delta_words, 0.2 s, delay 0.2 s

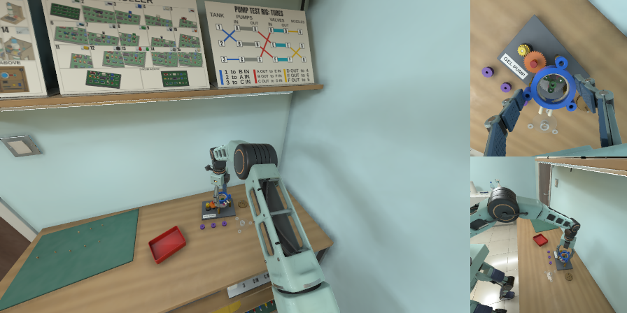R -78 649 631, 0 100 0, 34 0 94, 89. Base. Camera 1535, 0 52 85, 100 0 0

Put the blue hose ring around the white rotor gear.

R down 26 tipaway 0 close 10
